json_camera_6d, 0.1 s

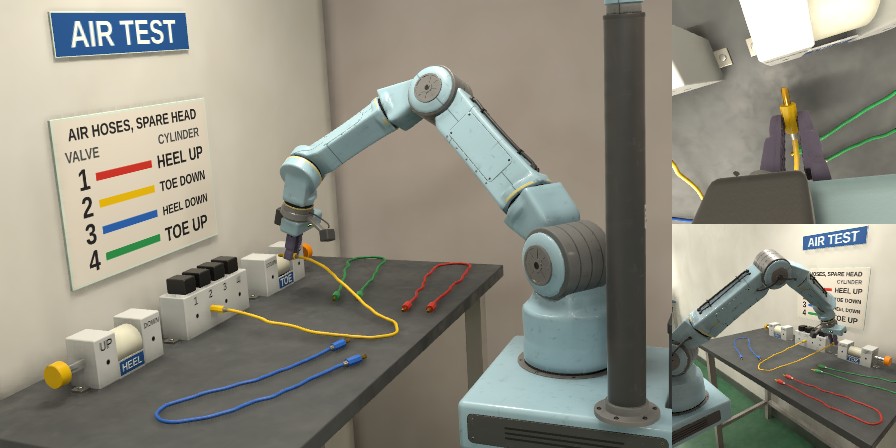R -98 62 1874, -17 90 41, 49 -28 82, 13. Base. Camera 1346, -7 -98 -20
{"arm": {"position": [-0.098, 0.062, 1.874], "rotation": [-0.852, -0.345, 0.393, 0.493, -0.280, 0.823], "gripper": 0.013}, "base": [0.000, 0.000, 0.000]}

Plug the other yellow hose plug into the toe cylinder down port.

{"arm": {"position": [-0.103, 0.064, 1.884], "rotation": [-0.877, -0.333, 0.347, 0.444, -0.282, 0.850], "gripper": 0.000}, "base": [0.000, 0.000, 0.000]}
